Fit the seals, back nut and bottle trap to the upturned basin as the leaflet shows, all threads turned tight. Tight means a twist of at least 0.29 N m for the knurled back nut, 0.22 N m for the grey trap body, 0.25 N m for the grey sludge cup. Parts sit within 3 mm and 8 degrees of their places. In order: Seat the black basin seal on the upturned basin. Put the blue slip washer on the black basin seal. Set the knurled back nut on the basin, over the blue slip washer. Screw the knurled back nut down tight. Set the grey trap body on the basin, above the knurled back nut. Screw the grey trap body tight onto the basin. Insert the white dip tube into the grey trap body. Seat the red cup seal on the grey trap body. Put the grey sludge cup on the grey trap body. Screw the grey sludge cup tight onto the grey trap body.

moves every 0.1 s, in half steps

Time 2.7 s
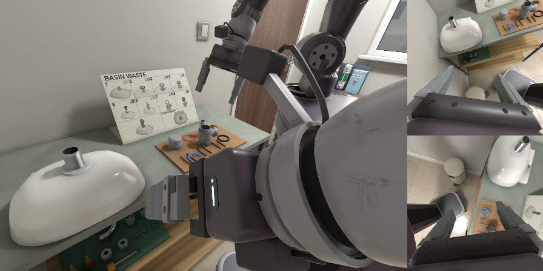C529 R508539380469590469411484543094e565431388 L498543290456573552590531532094e545437276

hold
R500494500 L500494500
R500484500e500484500 L500484500e500484500
R502470502e498470500 L502470500e498470498
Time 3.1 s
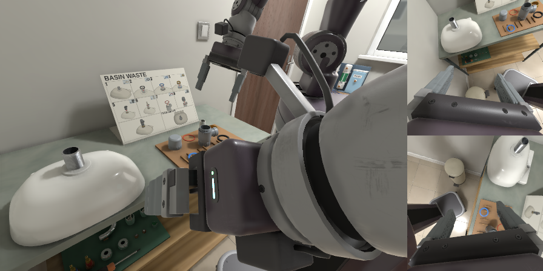C529 R508537380469590469411484543094e565430388 L498540290456573552590531532094e545436276

R502458502e502460500 L502456500e502458502
R502446500e510456497 L500446502e508452508
R500446500e506454498 L502448502e506452506
R500452502e500454500 L502454500e500456500
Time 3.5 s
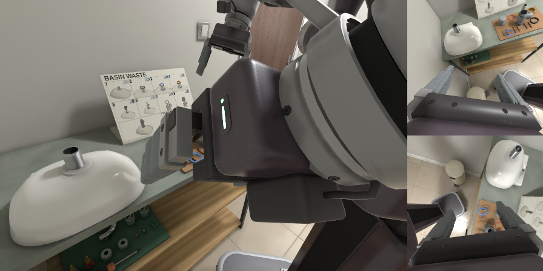C529 R508526380469590469411484543094e566421387 L498530290456573552589531533094e546426277

R500456500e498456500 L500456500e500456498
R500458500e498458500 L500458500e498456498
R500458500e498458500 L500458500e498458498
R502458500e498458500 L500456502e500458500
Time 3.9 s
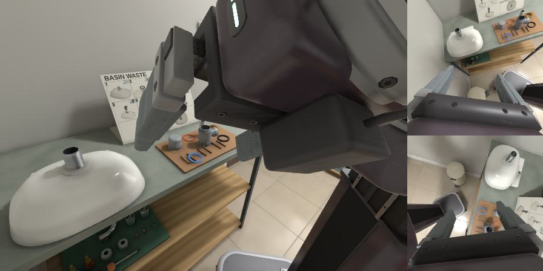C529 R508517380469590469411484543094e566411387 L498520290456573552590530533094e546416277

R502458500e498456500 L502456502e500458500
R502460502e496458502 L502462500e496460496
R500470502e490464503 L500470500e489466491
R500484500e492480502 L500484500e492480492
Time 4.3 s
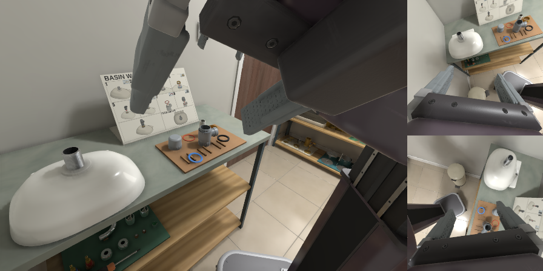C529 R508509380469590469411484543094e565402388 L498513290456573552590531532094e545408276

hold
hold
hold
hold
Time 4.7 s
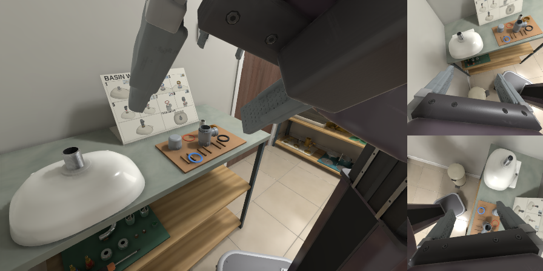C529 R508509380469590469411484543094e565401388 L498513290456573552590531532094e545407276

hold
B500500497
B500500490
B500500480
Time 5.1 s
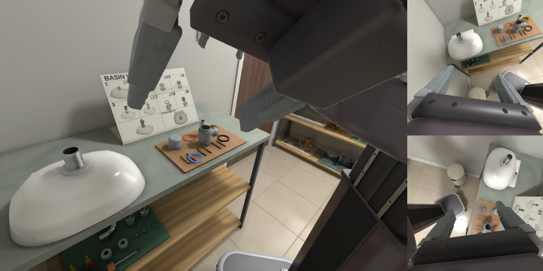C529 R509509381469590469412484544094e565401388 L497513292457573553590531531094e544407277

B500500471
B500501463
B501501454
B501500446
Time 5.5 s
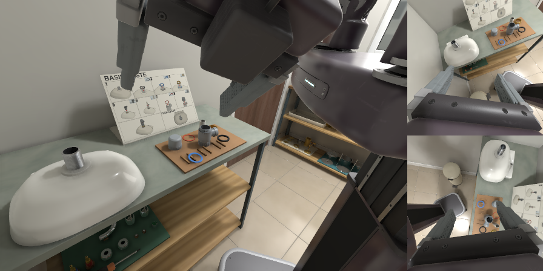C529 R515509390465590473418484555094e571401390 L492513302464573558593531519094e537407281

B500500440
B500501433
B501501428
B501501424
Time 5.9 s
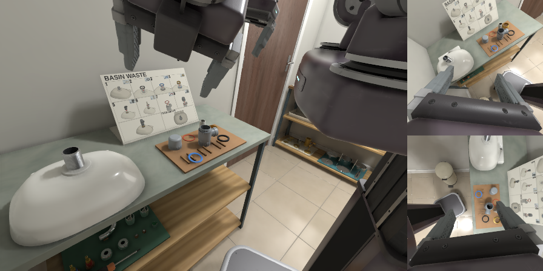C529 R527509403460590481431484571094e582401391 L487513322477573564595531500094e527407291

B500501422
B500500421
B501500420
B501501420
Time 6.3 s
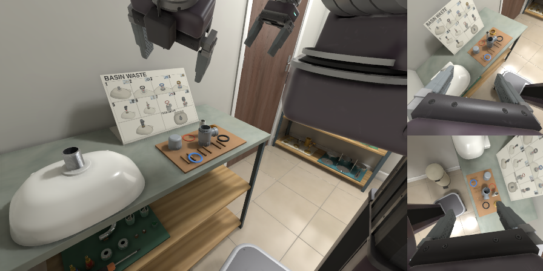C529 R545509414457590491450484585094e594401390 L486513345493573568592531477094e518407306

B501501420
B501501424
B500501427
B500500432
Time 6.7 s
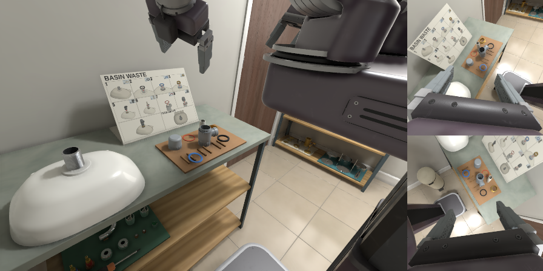C529 R563509421456590501471484594094e606401385 L490513367509573568585530456094e512407322

B501500437
B501501444
B500501450
B500500458
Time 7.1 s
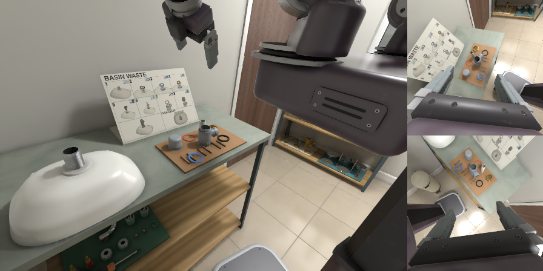C529 R577509423457590508487484598094e614401381 L496513382520573565576530443094e510407334

B500500468
B500500477
B500500486
hold
